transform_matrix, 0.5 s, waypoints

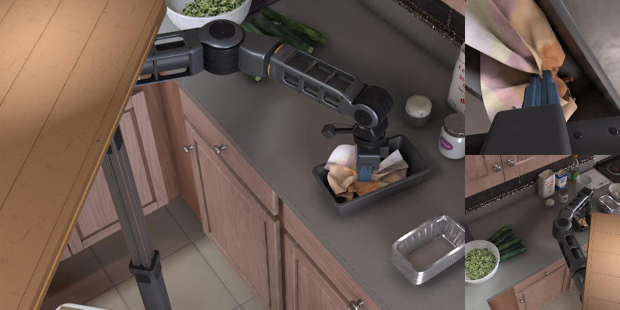R 397 -693 58, 0 1 -100, -99 -14 0, 3. Camera -690 -710 1370, 63 19 -75, 21 -98 -7
matrix: 0.137 -0.991 -0.002 0.397 -0.990 -0.137 0.008 -0.693 -0.008 0.001 -1.000 0.058; gripper: 0.003

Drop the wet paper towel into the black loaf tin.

matrix: 0.137 -0.991 -0.002 0.396 -0.991 -0.137 0.005 -0.693 -0.005 0.001 -1.000 0.033; gripper: 0.005
